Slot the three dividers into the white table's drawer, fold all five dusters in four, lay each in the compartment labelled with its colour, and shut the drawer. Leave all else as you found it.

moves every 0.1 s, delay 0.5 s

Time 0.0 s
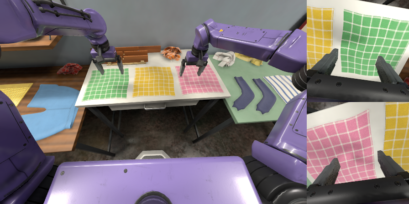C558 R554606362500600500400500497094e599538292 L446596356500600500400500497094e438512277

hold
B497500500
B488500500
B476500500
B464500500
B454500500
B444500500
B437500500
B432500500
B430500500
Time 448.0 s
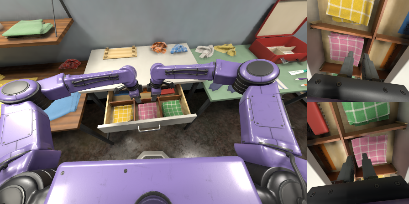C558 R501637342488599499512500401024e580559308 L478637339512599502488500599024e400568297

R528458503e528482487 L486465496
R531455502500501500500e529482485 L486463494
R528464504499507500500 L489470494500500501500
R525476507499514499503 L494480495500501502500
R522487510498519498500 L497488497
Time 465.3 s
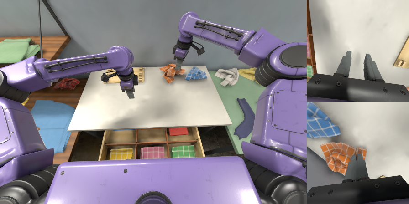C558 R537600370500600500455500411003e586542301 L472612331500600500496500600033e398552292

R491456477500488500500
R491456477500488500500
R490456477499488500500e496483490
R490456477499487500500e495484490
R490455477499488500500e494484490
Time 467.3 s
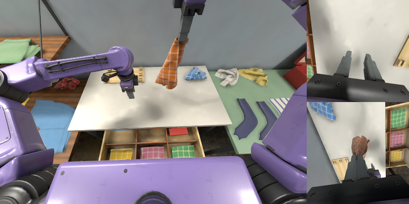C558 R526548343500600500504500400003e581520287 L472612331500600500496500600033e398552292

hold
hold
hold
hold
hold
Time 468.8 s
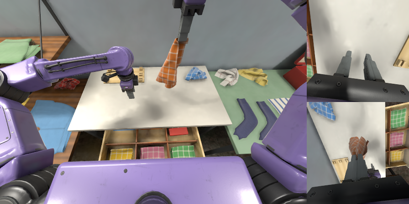C558 R526548344500600500504500400003e581520287 L472612331500600500496500600033e398552292

hold
hold
hold
hold
hold
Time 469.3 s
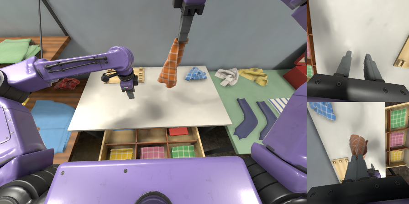C558 R526548344500600500504500400003e581520287 L472612331500600500496500600033e398552292

hold
hold
hold
hold
hold
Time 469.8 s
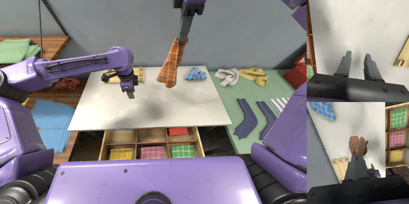C558 R526548344500600500504500400003e581520287 L472612331500600500496500600033e398552292

hold
hold
hold
hold
hold
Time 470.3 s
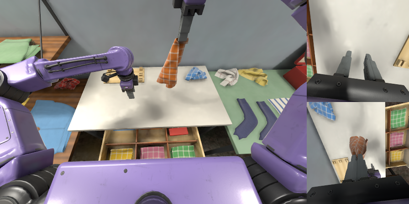C558 R526548344500600500504500400003e581520287 L472612331500600500496500600033e398552292

hold
hold
hold
hold
hold
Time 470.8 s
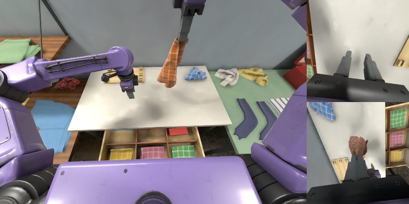C558 R526548344500600500504500400003e581520287 L472612331500600500496500600033e398552292

hold
hold
hold
hold
hold
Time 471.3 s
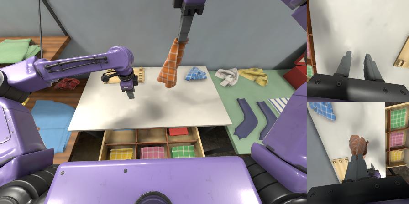C558 R526548344500600500504500400003e581520287 L472612331500600500496500600033e398552292

hold
hold
hold
hold
hold
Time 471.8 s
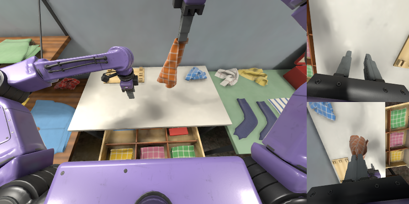C558 R526548344500600500504500400003e581520287 L472612331500600500496500600033e398552292

hold
hold
R500499499500501500500 L501500500500500499500
R502499499500507500500 L506498500502498495500
R503499498500514500500 L512496500504496490500
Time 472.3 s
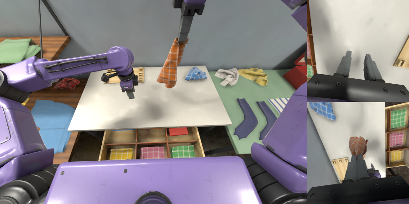C558 R526548344500600500504500400003e581520287 L472612331500600500496500600033e398552292

R505500498500519500500e503496494 L516494500506495487500
R505500497500522500500e503496493 L519493500506494485500
R506500497500522500500e503496493 L519493500506494484500
R506499498500523500500e503494492 L520493501506494484500
R506499498500523500500e502494492 L519493501507494483500
R505500497500523500500 L519492501507494483500
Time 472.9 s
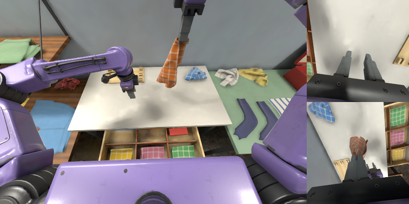C558 R527548343500600500493500400003e582519285 L475611331508600503493497600033e396553291

R506500497500523500500 L519493501507494483500
R505500497500523500500 L519492501507495484500
R506499498500523500500 L519492501507495484500
R506500498500522500500 L520492500506494484500
R506500498500522500500 L519491501506494483500e491512493
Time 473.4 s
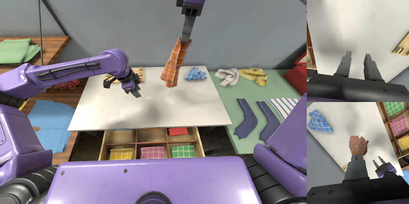C558 R529548342500600500466500406003e583517283 L482609331526596512485492598033e392556289

R506500497500522500500 L519491501506494483500e492514494
R506500497500523500500 L518491501507494483500
R506499497500523500500 L518491501507494484500
R505499497500523500500 L518491500507494484500
R505499498500523500500e500495493 L518491500507494484500
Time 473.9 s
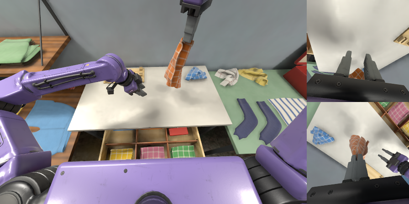C558 R531547341500600500437500422003e583514279 L490606332546585524474487596033e388560285

R506500498500523500500 L518491501507494483500
R506500498500523500500 L518491501507494483500
R506500498500523500500 L518491501507495483500
R506500497500523500500 L517490500506495484500
R505500497500522500500 L517489500506495484500
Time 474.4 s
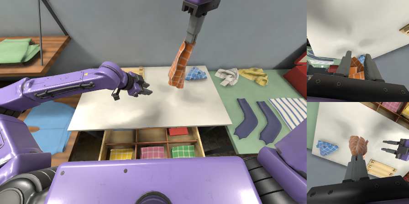C558 R534547340500600500416500445003e583512275 L497602332561571536463485592033e385565283

R505500497500522500500 L517489500507494484500
R506499498500523500500 L517490500507494484500
R506500498500523500500e498496492 L517490500507494483500
R506499498500523500500e499496492 L516490500507494483500
R506500497500523500500 L516490500507494483500
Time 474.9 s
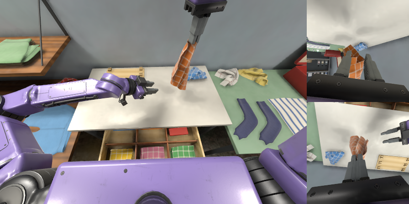C558 R536548339500600500404500473003e582510272 L504599332571553546453487587033e385570283

R506500497500523500500 L516490500507494483500
R506500497500523500500 L516489501507494484500
R505500498500523500500 L516489500507494484500e517549499
R506499498500522500500 L516489499507495484500e524568490
R505500498500520500500 L515490499506495484500e536592475
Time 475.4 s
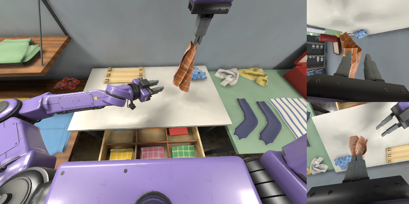C558 R538547339500600500400500504003e582508268 L510595332576532556444490582033e387581284

R505500498500519500500 L513491499506495485500e551608458
R504500498500516500500 L508493502505494488500e556601448
L502496504e544570456
L498499504502496496500e526537472
R500500499500502500500 Le511515487
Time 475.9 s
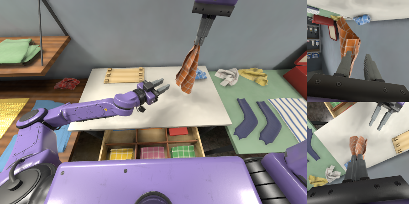C558 R540548338500600500405500531003e580506265 L517591332577513562438496578033e391595285

R500500500
hold
hold
hold
hold
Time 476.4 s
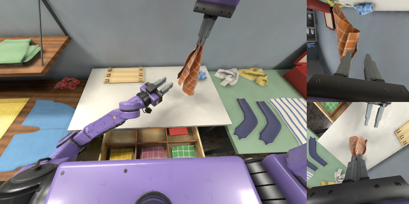C558 R541548337500600500411500547003e579505263 L519589333574500567433500574033e408627270

hold
hold
hold
hold
hold
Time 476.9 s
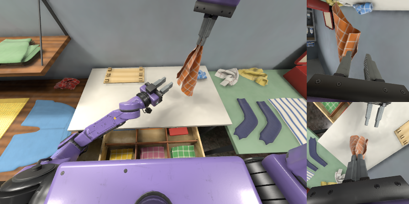C558 R541547337500600500412500547003e579505263 L519589333574500567433500574033e408628269

hold
hold
hold
hold
hold
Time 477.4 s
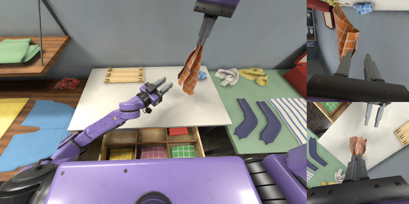C558 R541547337500600500412500547003e579505263 L519589333574500567433500574033e409628269

hold
hold
hold
hold
hold
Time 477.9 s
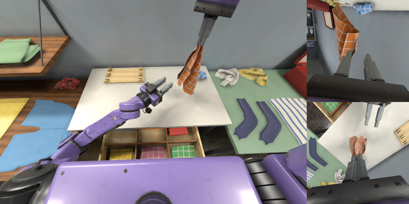C558 R541547337500600500412500547003e579505263 L519589333574500567433500574033e409628269

hold
hold
hold
hold
hold
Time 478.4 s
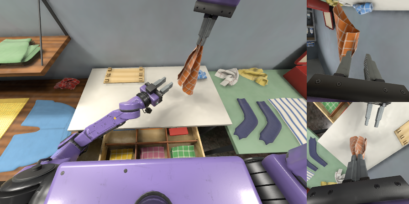C558 R541547337500600500412500547003e579505263 L519589333574500567433500574033e409628269

hold
hold
hold
hold
hold
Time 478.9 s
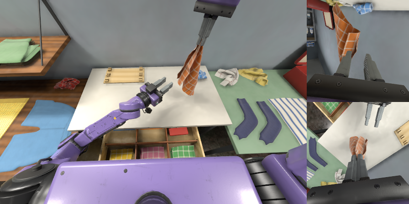C558 R541547337500600500412500547003e579505263 L519589333574500567433500574033e408628269

hold
hold
R496500496e502500500
R492500491e504500499
R489501488e506500498
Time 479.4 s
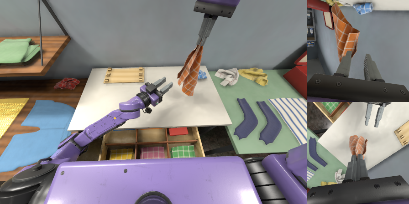C558 R541547337500600500412500547003e579505263 L519589333574500567433500574033e409628269

R488501486e506500497
R487501486e505500498
R487501486e505501498
R487501486e505501499
R488500486e505501499
R489500488e505501500
R491500491e505502502
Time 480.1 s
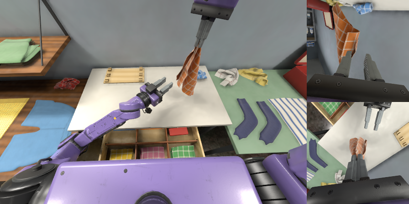C558 R538548334500600500412500547003e581505262 L519589333574500567433500574033e408628269

R493500493e505503503
R494501494e505503504
R494501494e505503504
R494500493e505503504
R494500493e505503504
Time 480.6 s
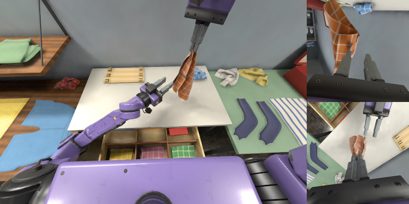C558 R533548329500600500412500547003e583505262 L519589333574500567433500574033e408628269

R495500494e505503504
R495500494e505503504
R495501494e504503504
R494500493e504503504
R494500494e504503504
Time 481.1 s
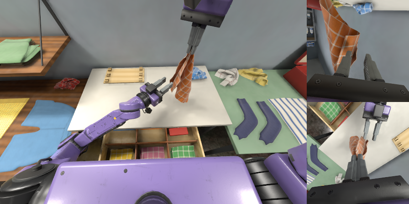C558 R531548326500600500412500547003e584506263 L519589333574500567433500574033e408628269

Re503503504
R498500498
hold
hold
hold
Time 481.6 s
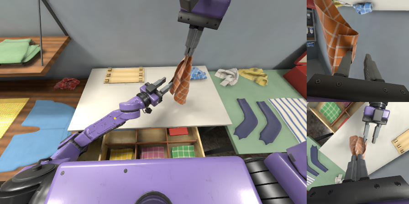C558 R529548324500600500412500547003e587508264 L519589333574500567433500574033e408628269

hold
hold
hold
hold
hold
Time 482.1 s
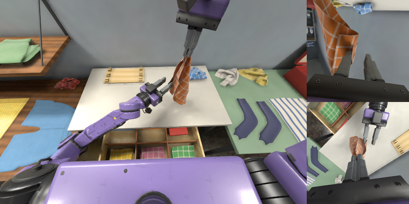C558 R528548323500600500412500547003e587508265 L519589333574500567433500574033e408628269

L501500500500500500492
L502500500500500500486
hold
L502500500500500500493
L502500500
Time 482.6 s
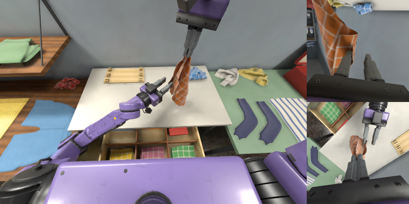C558 R528548323500600500412500547003e587508265 L519589333574500567433500574033e408628269

L502500500500500500488
hold
hold
hold
hold
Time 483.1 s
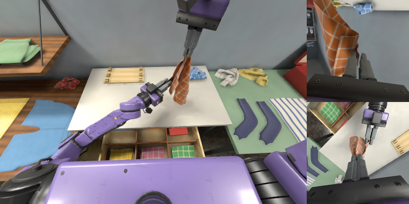C558 R528548323500600500412500547003e587508265 L520589333574500567433500574012e409628270

hold
hold
hold
hold
hold
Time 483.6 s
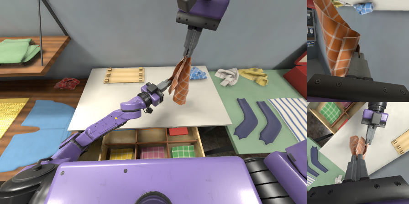C558 R528548323500600500412500547003e587508265 L520589333574500567433500574002e410628270

R500499500 L500498500
R500493500e500493500 L500493500e502495499
R500485500e500484500 L500484500e502486499
R500475500e499475500 L500475500e502477500
R500467499e498470499 L500467499e502471503
R500465499e497469499 L500465499e501470503
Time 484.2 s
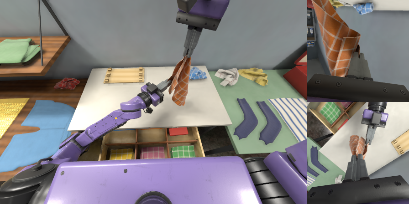C558 R528548323500600500412500547003e587508265 L520589333574500567433500574002e410628270

R500467499e498470499 L500467500e501470502
R500470500e499471500 L500469500e501471501
R500472500e500471501 L500471500e500471500
R500472500e500471501 L500471500e500471500
R500472500e500471501 L500472500e500471500
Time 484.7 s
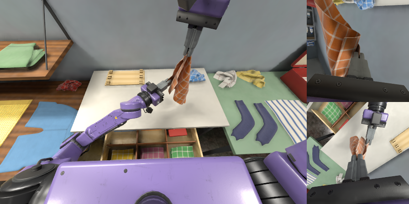C558 R528547323500600500412500547003e587509265 L520588333574500567433500574002e410629270

R500475500e501472501 L500476500e499472497
R500483500e502478502 L500483500e499478496
R500491500
hold
hold
